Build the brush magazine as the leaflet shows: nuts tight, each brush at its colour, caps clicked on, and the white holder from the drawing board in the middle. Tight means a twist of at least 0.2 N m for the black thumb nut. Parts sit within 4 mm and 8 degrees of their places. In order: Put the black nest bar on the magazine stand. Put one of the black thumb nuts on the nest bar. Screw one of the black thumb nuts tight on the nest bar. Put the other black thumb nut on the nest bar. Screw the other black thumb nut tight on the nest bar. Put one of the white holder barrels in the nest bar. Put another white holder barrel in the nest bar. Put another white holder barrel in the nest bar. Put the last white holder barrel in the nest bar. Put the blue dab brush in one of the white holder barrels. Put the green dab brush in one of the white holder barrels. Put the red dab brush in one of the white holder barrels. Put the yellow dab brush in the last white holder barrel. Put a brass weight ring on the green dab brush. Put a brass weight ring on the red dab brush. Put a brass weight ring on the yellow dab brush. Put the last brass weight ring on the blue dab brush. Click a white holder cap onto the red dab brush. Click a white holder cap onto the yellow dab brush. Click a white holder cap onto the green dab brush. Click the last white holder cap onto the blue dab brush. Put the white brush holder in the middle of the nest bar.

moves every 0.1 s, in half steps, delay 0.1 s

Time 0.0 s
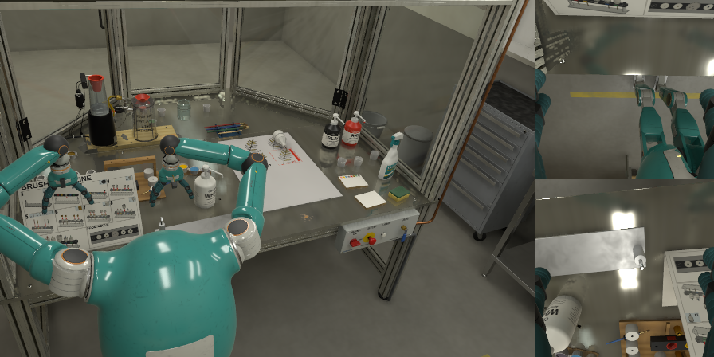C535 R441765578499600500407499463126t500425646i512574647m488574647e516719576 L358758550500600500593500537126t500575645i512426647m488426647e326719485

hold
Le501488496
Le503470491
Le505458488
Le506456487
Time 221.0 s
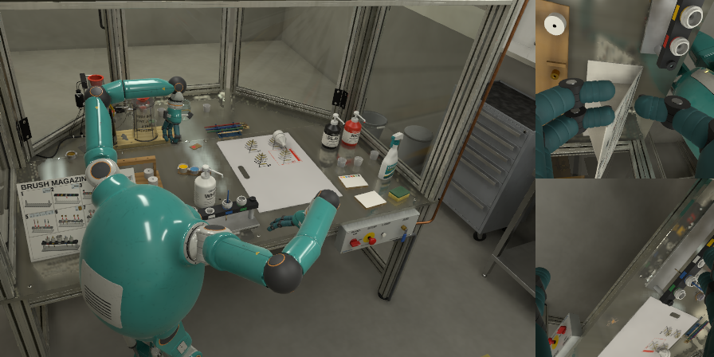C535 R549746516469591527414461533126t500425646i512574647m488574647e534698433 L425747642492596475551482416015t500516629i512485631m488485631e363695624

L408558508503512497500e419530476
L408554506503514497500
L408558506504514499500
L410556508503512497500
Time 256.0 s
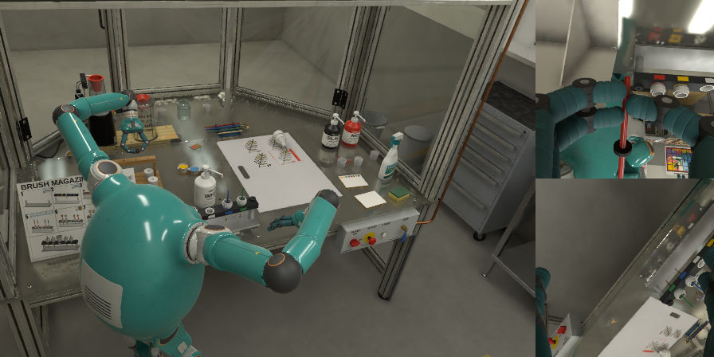C535 R548746516469591527414461533126t500425646i512574647m488574647e534698433 L393765646522579442588509546000t500509629i512493631m488493630e341712617

L520496485481476521500
L520496485481476521500
L520498485479476521500
L520496483479476521500
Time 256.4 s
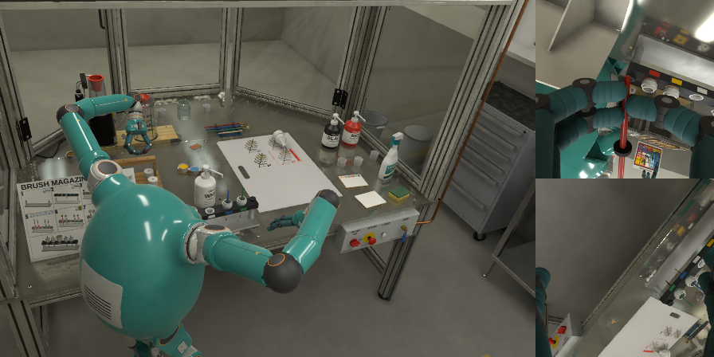C535 R549746516469591527414461533126t500425646i512574647m488574647e534698433 L397764643521574436577528557000t500509629i512493631m488493630e343712619

L520496485481476521500
L520496485482478523500
L520498485480478523500
L520498485480478523500
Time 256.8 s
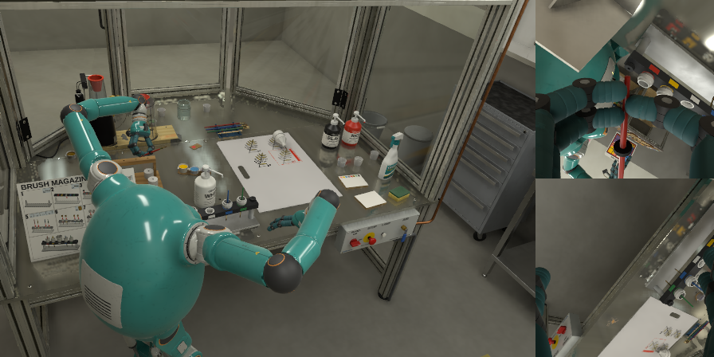C535 R548746516469591527414461533126t500425646i512574647m488574647e534698433 L402763639521567429557551564000t500509629i512493631m488493630e346713622

L520498485483478524500
L520496483483480524500
L520496483481480525500
L520498485481480527500e518494509
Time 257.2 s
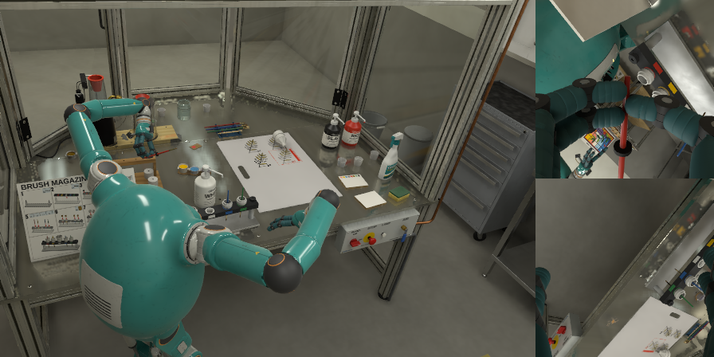C535 R548746516469591527414461533126t500425646i512574647m488574647e534698433 L406762636520562424539566564000t500509629i512493631m488493630e348713623

L520496485481480527500
L522496484481482527500
L520498485481482527500
L520496485481482527500
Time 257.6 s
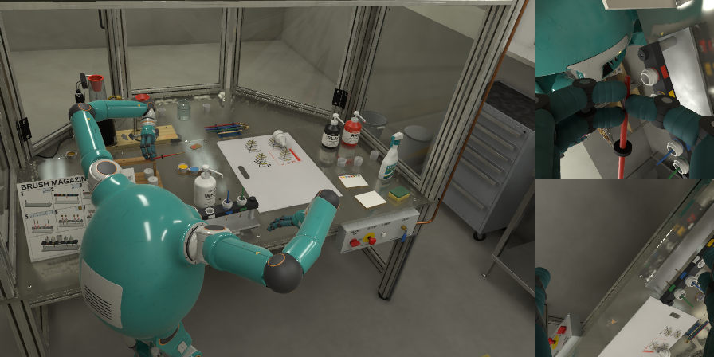C535 R549746516469591527414461533126t500425646i512574647m488574647e534698433 L412761632520554418511582556000t500509629i512493631m488493630e352713625

L520496485481484527500
L520498485482486529500
L520498485482484529500
L520496483482484529500
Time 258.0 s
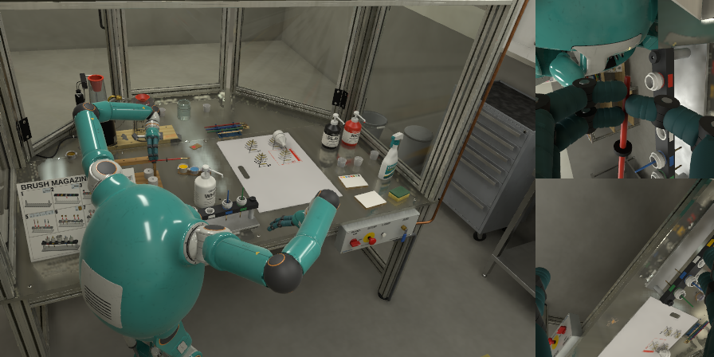C535 R549746516469591527414461533126t500425646i512574647m488574647e534698433 L416761628519546413486589544000t500509629i512493631m488493630e355713627

L520496483482486529500
L520496485482488529500
L520498485482488529500
L520498485483488531500
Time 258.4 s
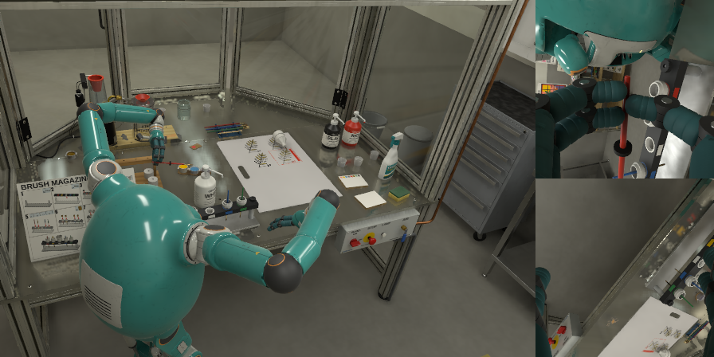C535 R549746516469591527414461533126t500425646i512574647m488574647e534698433 L421760625519538410463588529000t500509629i512493631m488493630e358713629

L520496483483488531500
L520496483483490531500
L520496485483490531500
L522498484483490531500e521494508
